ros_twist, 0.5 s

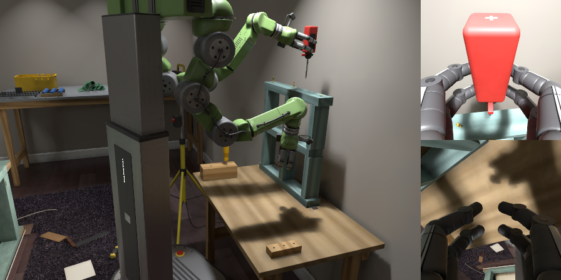R 417 -267 227, 8 19 -98, -75 -64 -19, 20, tips 19 -19 147, 18 18 147, -18 18 146, -18 -18 146. L 615 -195 697, 84 -42 -34, -46 -89 -3, 35, tips 19 25 146, 18 -26 146, -18 -26 145, -18 26 146. Base. Camera -623 -1039 743, 60 73 -31, 77 -64 1

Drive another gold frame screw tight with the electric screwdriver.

right_twist: {linear: {x: 0.000, y: 0.000, z: 0.000}, angular: {x: 0.00, y: 0.00, z: 0.00}}
right_gripper: {position: 0.020}
right_thumb: {thumb_x: 0.000, thumb_y: 0.000, thumb_z: 0.000}
right_index: {index_x: 0.000, index_y: 0.000, index_z: 0.000}
right_middle: {middle_x: 0.000, middle_y: 0.000, middle_z: 0.000}
right_ring: {ring_x: 0.000, ring_y: 0.000, ring_z: 0.000}
left_twist: {linear: {x: 0.056, y: 0.147, z: -0.013}, angular: {x: -0.01, y: 0.00, z: 0.20}}
left_gripper: {position: 0.021}
left_thumb: {thumb_x: 0.000, thumb_y: 0.000, thumb_z: 0.000}
left_index: {index_x: 0.000, index_y: 0.000, index_z: 0.000}
left_middle: {middle_x: 0.000, middle_y: 0.000, middle_z: 0.000}
left_ring: {ring_x: 0.000, ring_y: 0.000, ring_z: 0.000}
cmd_vel: {linear: {x: 0.000, y: 0.000}, angular: {z: 0.000}}
